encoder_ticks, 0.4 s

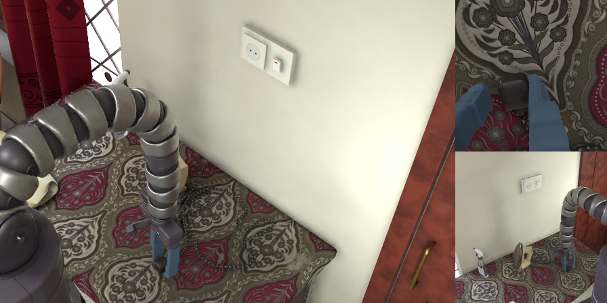R joints -7 28 9 23 -11 3 9, 464 -18 825, -7 1 -100, 17 99 0, 53. Torso joints 469. Camera -309 -877 2420, 55 45 -70, 67 -74 5
1970,2368,2154,2304,1918,2084,2154,53,469

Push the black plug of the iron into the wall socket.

1982,2367,2146,2305,1904,2085,2172,0,469
